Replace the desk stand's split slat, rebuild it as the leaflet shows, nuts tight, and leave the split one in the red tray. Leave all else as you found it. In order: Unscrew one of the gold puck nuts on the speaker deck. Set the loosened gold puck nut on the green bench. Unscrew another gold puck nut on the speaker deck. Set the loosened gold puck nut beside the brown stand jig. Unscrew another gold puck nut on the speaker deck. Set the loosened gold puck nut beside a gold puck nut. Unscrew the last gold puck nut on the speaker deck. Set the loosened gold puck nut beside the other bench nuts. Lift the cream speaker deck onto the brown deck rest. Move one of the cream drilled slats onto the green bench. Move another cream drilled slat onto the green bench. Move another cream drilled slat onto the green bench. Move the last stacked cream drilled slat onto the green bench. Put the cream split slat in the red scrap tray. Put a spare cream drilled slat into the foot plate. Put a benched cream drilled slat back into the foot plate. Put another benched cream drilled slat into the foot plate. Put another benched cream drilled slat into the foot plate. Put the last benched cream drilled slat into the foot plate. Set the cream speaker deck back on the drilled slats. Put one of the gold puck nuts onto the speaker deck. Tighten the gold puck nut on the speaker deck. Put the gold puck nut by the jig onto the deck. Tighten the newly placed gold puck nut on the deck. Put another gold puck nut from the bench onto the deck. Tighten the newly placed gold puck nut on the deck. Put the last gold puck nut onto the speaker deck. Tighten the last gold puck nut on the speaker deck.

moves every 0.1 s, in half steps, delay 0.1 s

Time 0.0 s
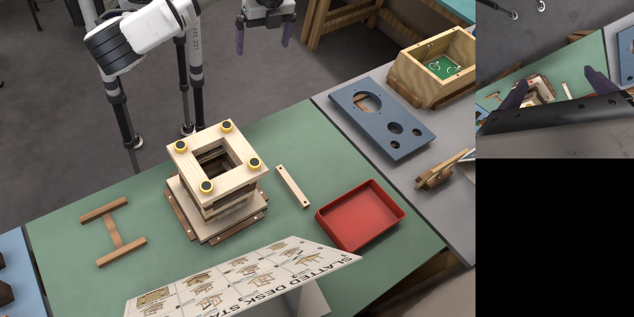C556 R525642428500600500595500533110e450610384

hold
R500496500
R500484500e500484500
R500468500e500468500
R500454500e500454500
R500444500e501450503
R500446500e501452503
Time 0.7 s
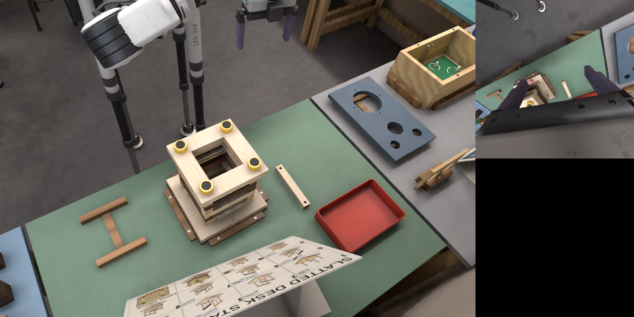C556 R525636428500600500595500533110e450605384

R500454500e500456500
R500458500e500456500
R500458500e500456500
R500456500e500456500
R500456500e500456500
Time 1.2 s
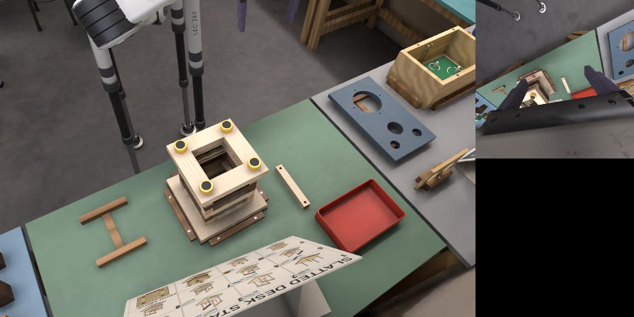C556 R525624428500600500595500533110e450593384

R500456500e500456500
R500464500e501460498
R500476500e499468497
hold
hold
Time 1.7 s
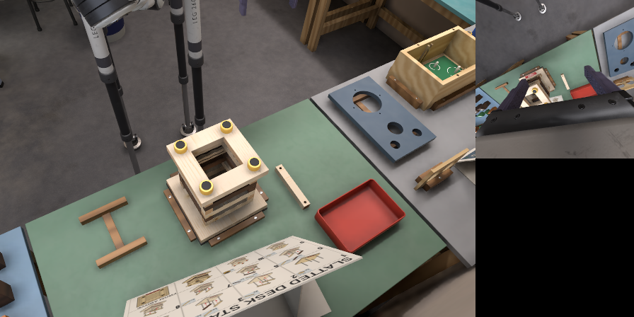C556 R525614428500600500595500533110e450583384

hold
hold
hold
hold
R500500500 B506495508
B517487522
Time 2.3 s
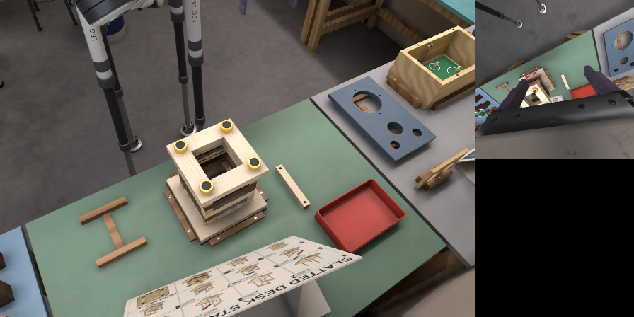C556 R525614428500600500595500533110e450583384

B531477539
B541471551
B546467557
B545468556
B539472548
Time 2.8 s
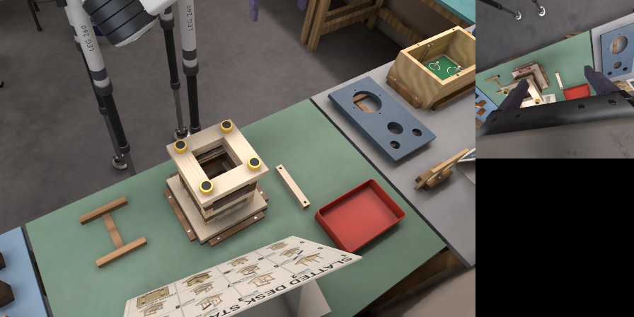C556 R531615423500600500589500545110e463583370

B528480535
B514490518
hold
hold
hold
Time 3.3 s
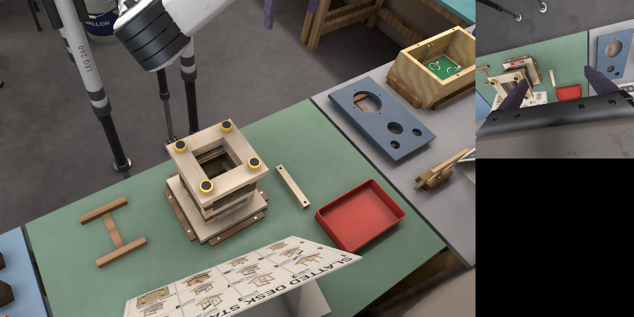C556 R537614420500600500584500554110e474583361

hold
hold
hold
hold
E498505
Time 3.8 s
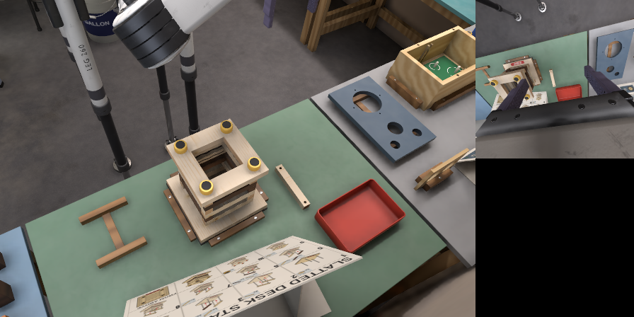C556 R536614421500600500584500554110e474583361

E494513
E493516
hold
hold
hold
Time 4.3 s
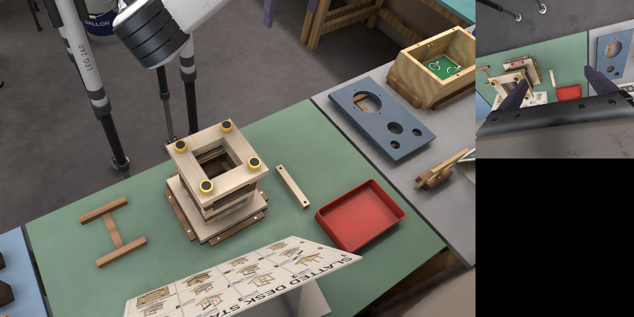C556 R536614420500600500584500554110e474583361

hold
hold
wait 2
R492508490500532500460
R485518479500566500460e462496493
R477524469500594500460e448498489
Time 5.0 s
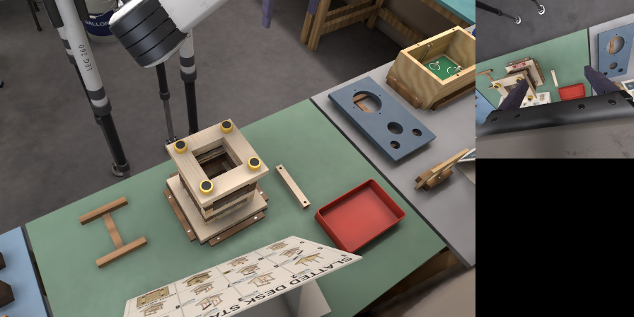C556 R536615419500600500591500542110e473582361

R474528466500606500500e449506488
R472528465500612500460e442502491
R472530465500614500460e449514488
R472528464500614500500e448512489
R472530465500614500500e451516489
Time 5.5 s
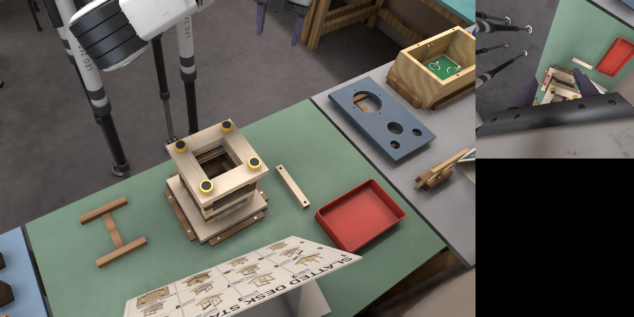C556 R528623410500600500583500444069e457584357

R472528464500614500500e450516490
R472530465500614500500e447512496
R473528463500614500500e447510498
R472528464500614500500e447504503
R472528465500614500500e452516499
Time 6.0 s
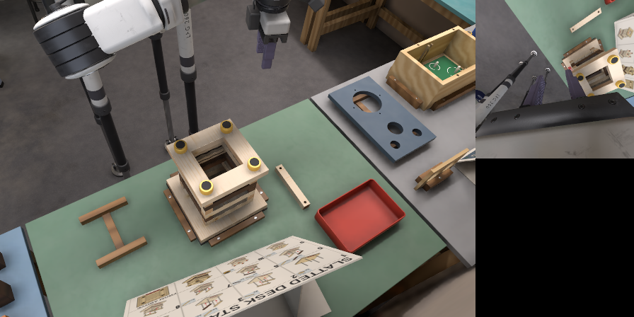C556 R522630401500600500500500400042e444587356

R472530464500614500500e447506506
R473530463500614500500e451514503
R472528464500614500500e452510506
R472528465500614500500e457520502
R472528464500614500500e455512508
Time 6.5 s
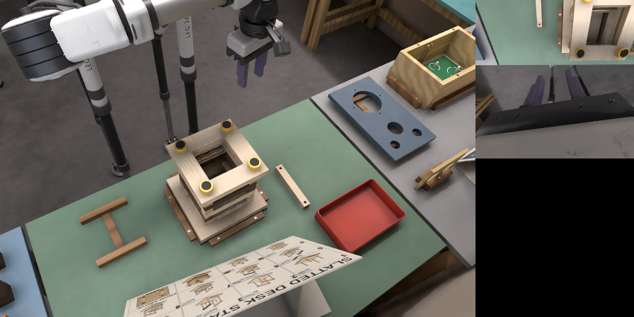C556 R515637393501600500422501437042e434590357

R472530465500614500500e456518506
R472528464500614500500e453502516
R472528465502614501500e458510512
R474528466500612500500e460502516
R477526469500600500500e462494519
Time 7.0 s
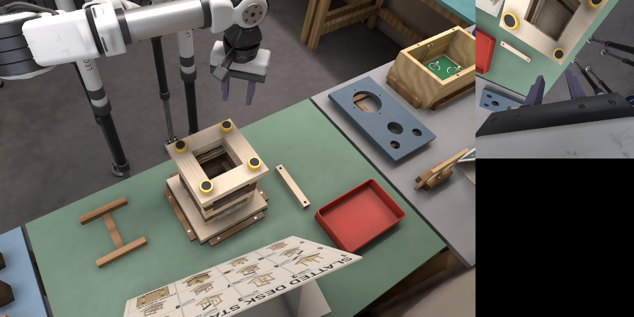C556 R508645383501600500408500539042e420593360

R479522473499584502500e468476525
R487512483499552502500
R495504492500524500500
hold
R500500500
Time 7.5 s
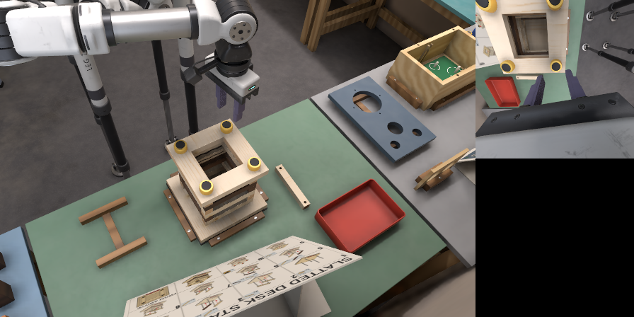C556 R505648379500600500431500573042e416590363

hold
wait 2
R500512500
R497524501500502500500
R495540501500504500500
R495546501500506500500
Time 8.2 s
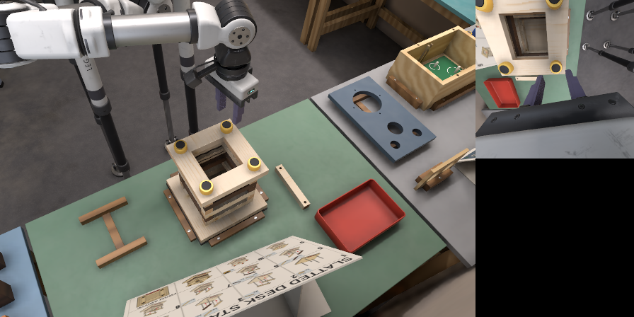C556 R505651379500600500432500573042e416590363

R496544500
R497538501500502500500
R500532500
R500526500
R500516500
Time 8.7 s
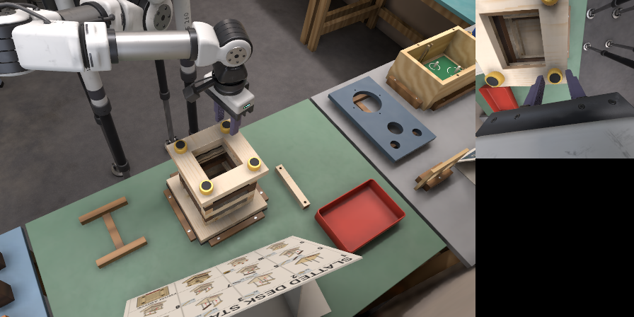C556 R504661379500600500434500575042e415593362

hold
hold
R500498500500500500460
R500500500500500500460
R500500500500500500460
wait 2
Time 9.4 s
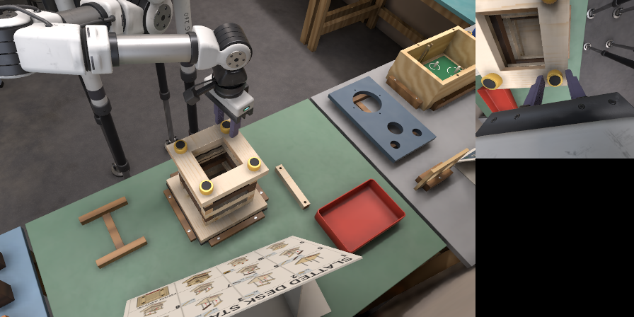C556 R504663379500600500434500575036e416594361

R500500500500500500470
hold
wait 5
R501500498500454500500e501522491
R501500498500408500500
R501500498500382500500
